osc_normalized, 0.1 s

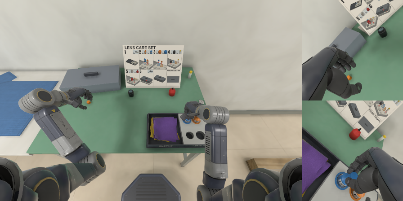R 452 -206 927, 4 -1 -100, 99 14 4, 11, tips 15 33 124, 21 56 125, 3 62 126, -13 53 121, -28 55 109. L 484 339 1003, 14 -2 -99, -98 17 -14, 40, tips 15 -19 124, 21 -74 125, 4 -74 125, -12 -75 122, -28 -77 109. Base. Head 0 52. Camera 108 0 1498, 62 0 -78, 0 -100 0

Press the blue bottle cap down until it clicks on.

[0.000, 0.000, -0.006, 0.000, 0.000, 0.000, 1.00, 0.000, 0.000, 0.000, 0.000, 0.000, 0.000, 0.000, 0.000, 0.000, 0.000, 0.000, 0.000, 0.000, 0.000, 0.000, 0.000, 0.000, 0.000, 0.000, 0.000, 0.000, 0.18, 0.000, 0.000, 0.000, 0.000, 0.000, 0.000, 0.000, 0.000, 0.000, 0.000, 0.000, 0.000, 0.000, 0.000, 0.000, 0.000, 0.000, 0.000, 0.000, 0.000]
